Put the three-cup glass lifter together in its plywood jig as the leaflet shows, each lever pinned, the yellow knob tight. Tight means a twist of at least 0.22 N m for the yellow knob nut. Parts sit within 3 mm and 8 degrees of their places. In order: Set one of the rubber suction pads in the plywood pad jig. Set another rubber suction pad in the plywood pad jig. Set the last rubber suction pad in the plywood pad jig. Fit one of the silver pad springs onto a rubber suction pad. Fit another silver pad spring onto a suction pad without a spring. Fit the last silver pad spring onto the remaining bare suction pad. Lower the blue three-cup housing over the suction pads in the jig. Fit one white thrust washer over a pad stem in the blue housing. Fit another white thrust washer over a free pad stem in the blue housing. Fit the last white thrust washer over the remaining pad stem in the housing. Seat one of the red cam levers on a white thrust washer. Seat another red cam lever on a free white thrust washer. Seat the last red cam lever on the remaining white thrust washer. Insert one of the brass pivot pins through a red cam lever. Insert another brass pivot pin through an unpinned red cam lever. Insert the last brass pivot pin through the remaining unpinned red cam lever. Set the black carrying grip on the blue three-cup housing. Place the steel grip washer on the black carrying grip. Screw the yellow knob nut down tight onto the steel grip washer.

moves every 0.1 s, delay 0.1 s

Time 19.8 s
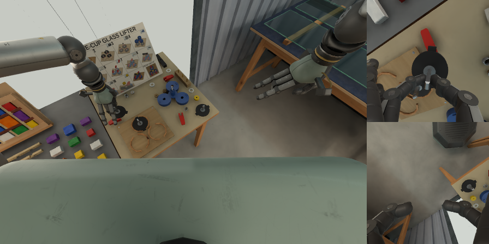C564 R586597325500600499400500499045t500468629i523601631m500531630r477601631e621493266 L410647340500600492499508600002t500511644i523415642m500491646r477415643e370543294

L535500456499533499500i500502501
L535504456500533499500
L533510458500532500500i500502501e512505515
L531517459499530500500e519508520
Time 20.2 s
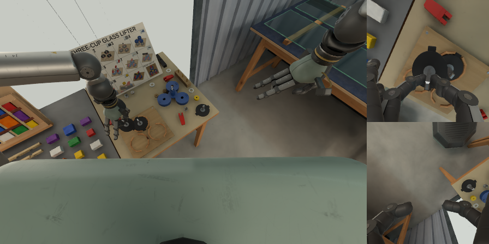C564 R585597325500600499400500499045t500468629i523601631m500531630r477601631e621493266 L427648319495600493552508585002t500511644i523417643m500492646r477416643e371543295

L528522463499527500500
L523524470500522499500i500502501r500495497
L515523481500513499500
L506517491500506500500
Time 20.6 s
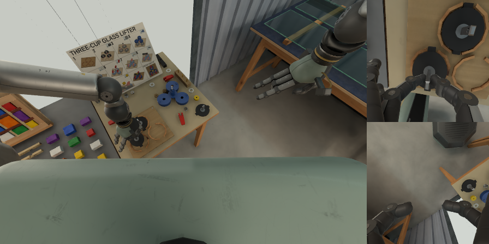C564 R585597325500600499400500499045t500468629i523601631m500531630r477601631e620493266 L438658305493600495579509560002t500511644i523418644m500492646r477415642e378549303

L501508496
hold
hold
L500499499
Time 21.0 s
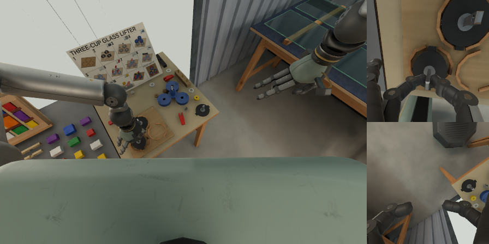C564 R585597325500600499400500499045t500468629i523601631m500531630r477601631e621493266 L439661304493600495581509558002t500511644i523419644m500492646r477411640e381552305

hold
hold
hold
L500500499
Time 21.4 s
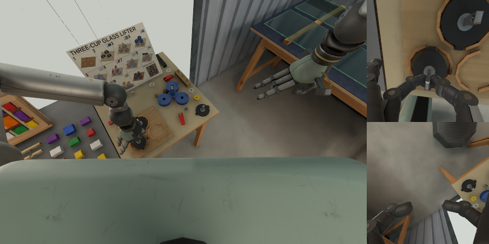C564 R585597325500600499400500499045t500468629i523601631m500531630r477601631e621493266 L439661304493600495581509558002t500511644i523419644m500492646r477411640e381552305

hold
L500499499
hold
hold
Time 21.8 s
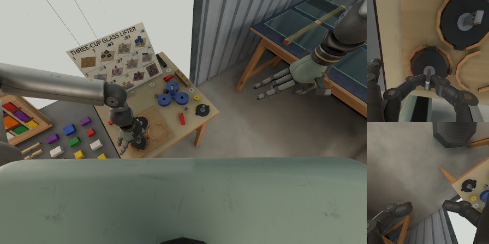C564 R585597325500600499400500499045t500468629i523601631m500531630r477601631e621493266 L439661304493600495581509558002t500511644i523419644m500492646r477411640e381552305

L500501500
L499503500499501500500
L499505499
L499504499
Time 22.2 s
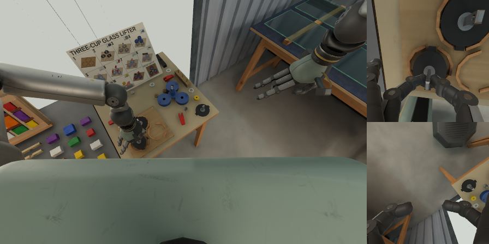C564 R585597325500600499400500499045t500468629i523601631m500531630r477601631e621493266 L439662304493600494581509557002t500511644i523419644m500492646r477411640e381553305

L499504500
L500504499
L500503498
L500503499
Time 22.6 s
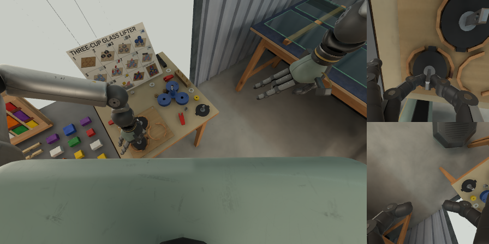C564 R585597325500600499400500499045t500468629i523601631m500531630r477601631e621493266 L439664304493600494582509557002t500511644i523419644m500492646r477411640e382554305

L500503499
L500502499
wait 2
L499501499t500496498m500507497
Lt500499500m500501500
Lt500501500m500499500
Lt500501500
